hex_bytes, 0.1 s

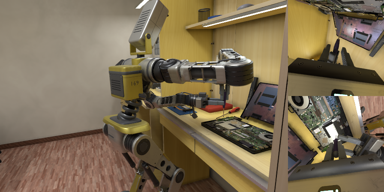R 393 235 917, 0 100 0, -100 0 -8, 13. L 383 259 923, 90 0 -43, 43 0 90, 36. Base. Camera 399, -1 22 98, 100 5 0

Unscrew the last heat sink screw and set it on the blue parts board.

800800800800800800FF07FF7FE808800800800ACD800800800
